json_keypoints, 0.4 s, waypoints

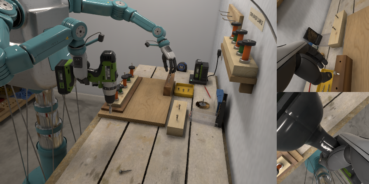R 346 -182 257, -8 73 -68, 7 -67 -74, 0, tips 20 57 110, 21 45 88, 5 37 79. L 625 281 152, 9 5 -99, -71 70 -3, 22, tips 15 -28 124, 21 -65 126, 4 -65 125. Base. Camera 748 -1034 648, -20 88 -44, 97 24 3
{"right": {"points": [356.2, -270.1, 337.9, 345.4, -175.5, 264.1, 346.9, -189.0, 249.4], "thumb": [20.1, 57.4, 110.1], "index": [21.0, 44.5, 88.1], "middle": [5.2, 37.1, 78.9]}, "left": {"points": [614.2, 274.1, 270.9, 610.3, 295.3, 151.0, 640.0, 265.8, 152.2], "thumb": [15.3, -28.4, 124.0], "index": [21.0, -65.3, 125.6], "middle": [4.3, -65.1, 125.2]}, "base": [0.0, 0.0, 0.000]}

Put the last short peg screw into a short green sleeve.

{"right": {"points": [354.0, -270.0, 343.7, 344.7, -176.8, 268.0, 346.4, -190.5, 253.5], "thumb": [29.5, 85.9, 84.6], "index": [19.9, 35.3, 78.0], "middle": [5.7, 34.9, 68.7]}, "left": {"points": [615.5, 273.8, 215.7, 612.0, 295.2, 95.8, 641.7, 265.7, 97.0], "thumb": [15.2, -28.3, 124.0], "index": [21.2, -66.0, 125.3], "middle": [4.4, -64.6, 125.1]}, "base": [0.0, 0.1, 0.000]}
